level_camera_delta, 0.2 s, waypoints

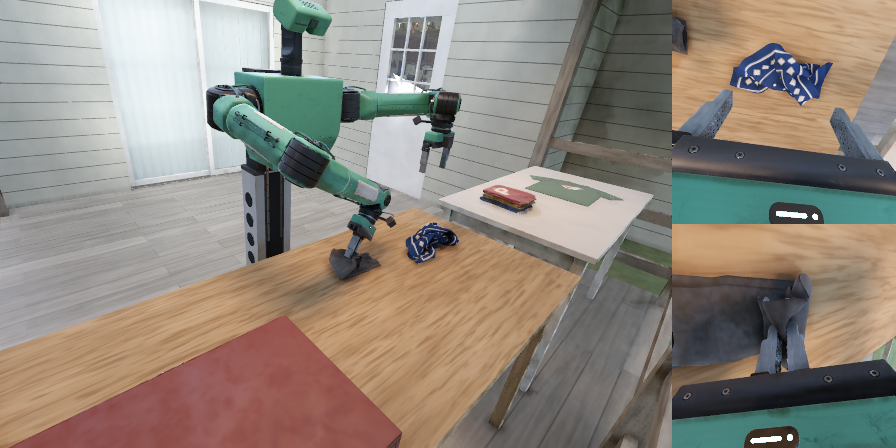R 82 547 903, -38 78 -50, -47 -63 -62, 7. L 359 301 1116, -1 100 0, 76 1 65, 110. Base. Camera 1391, 3 44 90, 100 -7 0

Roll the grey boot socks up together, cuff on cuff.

R503505502498497502528 L500500500 B500500500
